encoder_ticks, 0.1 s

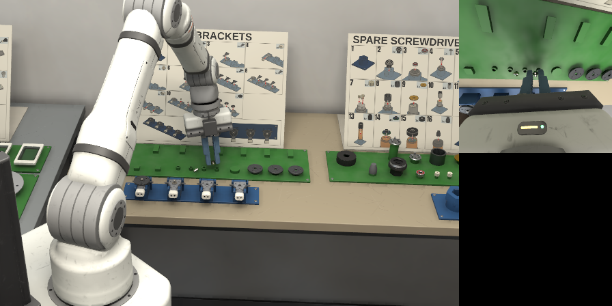R joints -27 45 93 -13 49 -19, 579 216 31, -2 -20 -98, 81 -57 10, 11. Torso joints 480. Base. Camera -545 -913 1024, 62 59 -52, 70 -71 2
1746,2562,3106,1899,2606,1835,11,480,0,0,2048

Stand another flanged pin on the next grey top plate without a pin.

1699,2641,2971,1812,2788,1720,9,480,0,0,2048
